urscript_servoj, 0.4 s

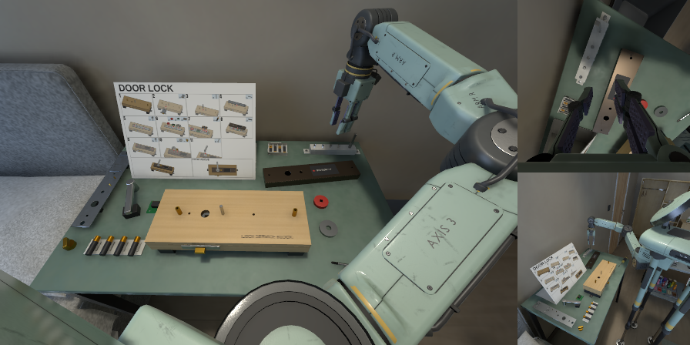R joints 38 111 -89 72 -70 97 80, 817 -1 169, -1 1 -100, -70 -72 0, 36. Torso joints 610. Base. Head 22 48. Camera 229 29 538, 62 25 -74, 37 -93 0
servoj([0.6718, 1.9375, -1.5514, 1.2642, -1.2133, 1.7015, 1.3896])
rq_move(179)
set_torso([0.610])
set_base([0.000, 0.000, 0.0000])
set_head([0.3834, 0.8390])

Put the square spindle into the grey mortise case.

servoj([0.4961, 1.8884, -1.6639, 0.8101, -1.2678, 1.7176, 1.4848])
set_base([0.000, 0.000, 0.0001])
set_head([0.3804, 0.8379])
